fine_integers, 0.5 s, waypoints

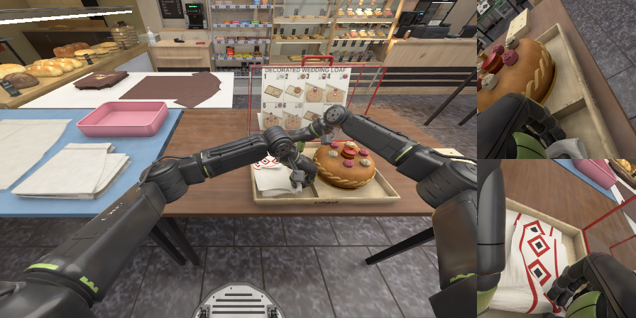R 583 -210 29, 0 1 -100, 41 91 1, 15, tips 15 33 124, 21 63 125, 4 64 125, -13 59 122, -27 61 109. L 435 -210 30, 0 -2 -100, -19 98 -2, 15, tips 15 -33 124, 21 -63 125, 4 -63 125, -12 -59 122, -28 -61 109. Base. Camera 105 -2 480, 71 0 -70, 0 -100 0
58256,-21018,2893,-6659,-30669,-172,1507,1503,3318,12437,2086,6283,12526,415,6369,12474,-1263,5895,12167,-2736,6100,10937,43549,-20996,3048,3008,-31269,292,1464,1525,-3323,12403,2109,-6303,12511,383,-6272,12488,-1247,-5897,12194,-2768,-6081,10906,0,0,0

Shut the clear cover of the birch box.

57624,-20482,8907,-6673,-30660,-183,2944,1505,2403,12439,2086,6905,12527,416,6842,12475,-1264,6962,12166,-2735,7075,10936,42869,-20281,9325,3028,-31286,275,2991,1530,-2406,12400,2108,-6812,12512,384,-6909,12490,-1247,-6928,12195,-2770,-7136,10910,2,3,-1
